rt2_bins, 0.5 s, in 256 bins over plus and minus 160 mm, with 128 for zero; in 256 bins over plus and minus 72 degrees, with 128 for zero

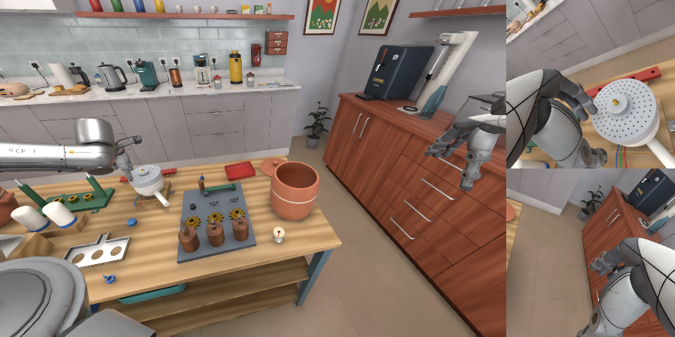R 567 -291 372, 0 0 -100, 100 0 0, 104, tips 9 -10 133, 25 112 135, 7 113 135, -11 113 131. L 474 629 191, 0 0 -100, -56 -83 0, 49, tips 13 -18 134, 26 -83 135, 7 -83 135, -11 -43 71. Base. Head 18 38. Camera 136 27 611, 75 24 -62, 31 -95 0

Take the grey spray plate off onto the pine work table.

0 128 128 128 128 128 128 0 128 128 128 128 128 128 128 128 128 128 128 128 170 137 122 128 128 103 135 128 128 128 128 128 128 128 128 128 128 128 128 128 128 128 128 128
